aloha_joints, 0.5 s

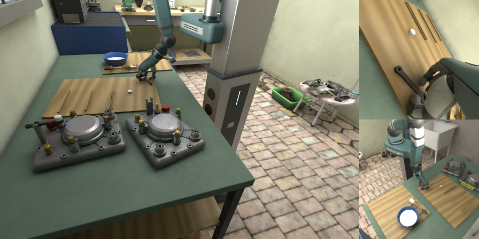R joints -74 60 133 -52 -18, 161 369 806, 19 -1 -98, 3 100 0, 12, tips 17 29 106, 17 67 107, 7 44 72. Torso joints 747. Base. Camera -734 718 1251, 68 -44 -59, -51 -86 6
[-1.293, 1.053, 2.326, -0.907, -0.315, 0.12, 0.017, 0.029, 0.106, 0.017, 0.067, 0.107, 0.007, 0.044, 0.072, 0.747, 0.000, 0.000, 0.000]

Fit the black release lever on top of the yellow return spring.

[-1.293, 0.996, 2.359, -0.883, -0.314, 0.11, 0.017, 0.028, 0.106, 0.017, 0.066, 0.108, 0.007, 0.044, 0.074, 0.747, 0.000, 0.000, 0.000]
